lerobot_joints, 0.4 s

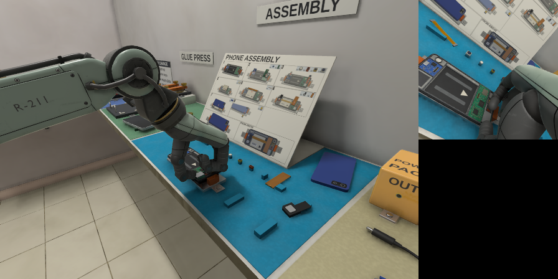R joints -16 -10 109 -5 -65 5, 480 116 25, -5 -4 -100, 98 19 -5, 10, tips 22 35 129, 24 77 130, 8 52 88, -13 48 79. Torso joints 782. Camera 374 -263 301, 29 86 -43, 94 -34 -4
{"j1.pos": -15.8, "j2.pos": -10.5, "j3.pos": 109.2, "j4.pos": -4.5, "j5.pos": -65.1, "j6.pos": 4.7, "grip.pos": 9, "thumb_x.pos": 22.5, "thumb_y.pos": 35.2, "thumb_z.pos": 128.9, "index_x.pos": 23.6, "index_y.pos": 77.3, "index_z.pos": 130.2, "middle_x.pos": 7.8, "middle_y.pos": 52.3, "middle_z.pos": 87.8, "ring_x.pos": -13.4, "ring_y.pos": 48.4, "ring_z.pos": 79.0, "t1.pos": 781.7}

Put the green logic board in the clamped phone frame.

{"j1.pos": -15.8, "j2.pos": -10.7, "j3.pos": 109.4, "j4.pos": -4.5, "j5.pos": -65.1, "j6.pos": 4.7, "grip.pos": 10, "thumb_x.pos": 22.6, "thumb_y.pos": 34.7, "thumb_z.pos": 128.9, "index_x.pos": 23.4, "index_y.pos": 78.1, "index_z.pos": 130.4, "middle_x.pos": 7.8, "middle_y.pos": 52.3, "middle_z.pos": 89.2, "ring_x.pos": -13.4, "ring_y.pos": 48.6, "ring_z.pos": 79.2, "t1.pos": 781.7}
